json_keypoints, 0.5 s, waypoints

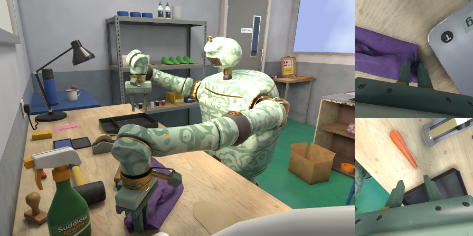R 481 -173 1049, 0 0 -100, 95 -32 1, 44. L 681 358 915, -5 -6 -100, 75 65 -7, 15. Base. Camera 827 795 1319, -47 -83 -30, -87 49 0
{"right": {"points": [480.4, -172.4, 1168.6, 450.8, -162.6, 1048.4, 511.0, -183.1, 1048.7]}, "left": {"points": [686.7, 365.0, 1034.6, 693.9, 369.7, 913.6, 667.3, 346.7, 916.3]}, "base": [0.0, 0.0, 0.000]}

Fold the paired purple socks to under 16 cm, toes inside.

{"right": {"points": [481.0, -171.7, 1168.3, 452.0, -161.8, 1048.0, 512.2, -182.3, 1048.6]}, "left": {"points": [686.6, 365.0, 1028.7, 691.3, 368.1, 908.1, 671.2, 350.8, 909.8]}}
